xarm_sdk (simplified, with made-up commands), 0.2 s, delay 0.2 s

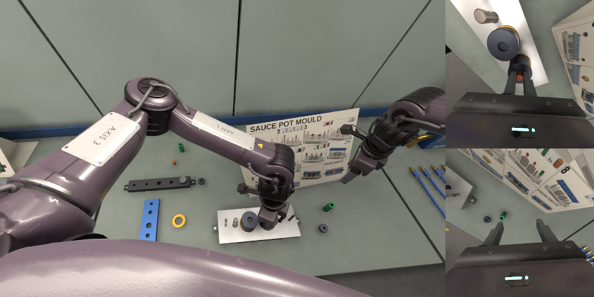R 510 -332 1032, 0 0 -100, 89 -45 0, 71. L 331 -101 957, -4 -16 -99, 97 -25 0, 15. Base. Camera 128 13 1583, 57 13 -81, 21 -98 0
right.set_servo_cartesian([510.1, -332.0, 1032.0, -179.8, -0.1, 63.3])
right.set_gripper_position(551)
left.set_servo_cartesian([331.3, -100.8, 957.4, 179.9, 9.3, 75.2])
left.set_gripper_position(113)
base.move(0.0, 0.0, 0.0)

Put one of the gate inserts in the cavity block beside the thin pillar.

right.set_servo_cartesian([510.2, -332.0, 1032.2, -179.8, 0.0, 63.3])
left.set_servo_cartesian([331.0, -100.1, 957.8, 179.9, 9.3, 75.2])
left.set_gripper_position(291)
base.move(-0.1, 0.0, 0.0)
